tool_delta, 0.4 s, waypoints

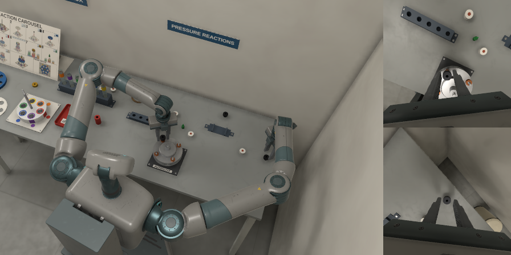R 494 1567 922, -1 100 0, 35 0 -94, 39. L -46 1513 963, -1 100 0, 97 1 25, 36. Base. Camera 1623, 5 83 56, 100 -6 0

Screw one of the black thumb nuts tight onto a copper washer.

R500500500500500500499 L499500500500500473474 B501500500
